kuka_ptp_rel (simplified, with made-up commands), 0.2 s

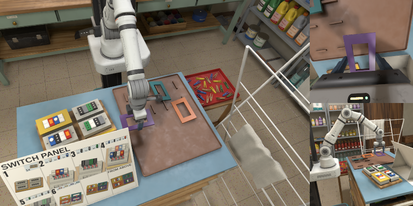R joints 3 30 97 1 53 -92, 605 -24 981, -2 2 -100, 100 -3 -2, 85. Torso joints 505. Base. Camera 1052 -190 1779, -51 28 -81, 35 93 10

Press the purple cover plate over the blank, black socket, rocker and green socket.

PTP_REL {A1 4.68, A2 -0.52, A3 1.79, A4 0.18, A5 -0.18, A6 -7.04}
GRIP(75.9)
